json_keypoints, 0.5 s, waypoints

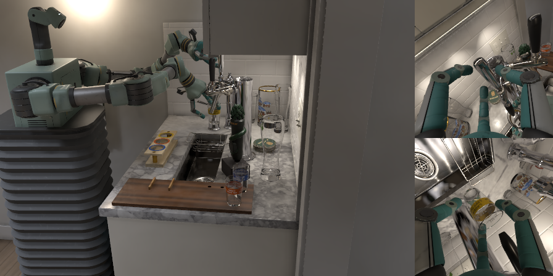R 646 131 186, 56 29 -78, 68 37 63, 67, tips 0 -53 147, 32 14 152, -33 14 153. L 682 129 392, 78 -59 -21, -61 -79 0, 48, tips 0 32 147, 27 -16 147, -28 -16 147. Base. Camera 681 -1472 678, -3 93 -37, 100 3 -2
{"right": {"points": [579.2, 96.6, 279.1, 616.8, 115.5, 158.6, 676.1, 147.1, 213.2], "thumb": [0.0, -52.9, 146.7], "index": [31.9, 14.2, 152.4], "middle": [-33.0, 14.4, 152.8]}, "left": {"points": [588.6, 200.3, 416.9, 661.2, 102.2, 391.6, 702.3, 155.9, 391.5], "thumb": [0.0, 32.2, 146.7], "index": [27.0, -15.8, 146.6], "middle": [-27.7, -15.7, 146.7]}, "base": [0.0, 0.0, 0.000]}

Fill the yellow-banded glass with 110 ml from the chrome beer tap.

{"right": {"points": [578.1, 97.6, 280.0, 620.9, 119.2, 164.3, 670.0, 145.5, 209.6], "thumb": [0.0, -52.7, 146.7], "index": [17.8, 11.4, 150.0], "middle": [-19.5, 12.2, 150.6]}, "left": {"points": [593.3, 196.2, 415.9, 671.8, 105.6, 390.8, 701.6, 144.7, 390.6], "thumb": [0.0, 22.5, 146.5], "index": [18.4, -11.3, 146.7], "middle": [-19.3, -10.9, 146.7]}, "base": [0.0, -0.1, 0.000]}
